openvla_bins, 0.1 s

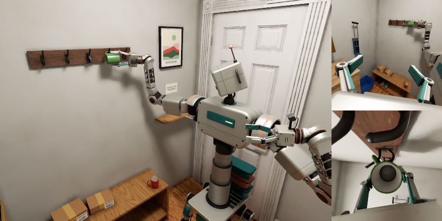R -386 -379 1422, -94 3 -33, -16 82 55, 76. L 357 98 872, -93 -4 35, 35 -25 90, 144. Camera 1350, 0 -94 -35

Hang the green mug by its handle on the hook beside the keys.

128 128 128 127 128 128 179 128 128 128 128 128 128 255
